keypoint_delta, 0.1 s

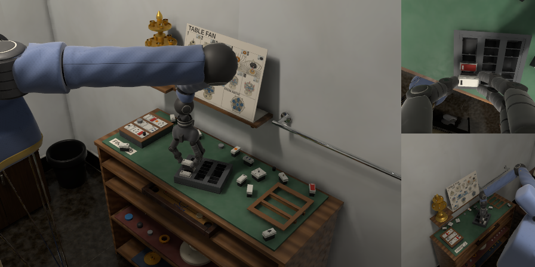R -67 1133 1469, 2 100 -1, 93 -2 -37, 38, tips 0 -31 176, 15 30 178, -15 30 178. Base. Camera 1238, -1 56 83, 100 1 0

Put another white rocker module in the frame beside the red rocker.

R499509500516501493488501505t500516494i500486496m500486497 B500500500
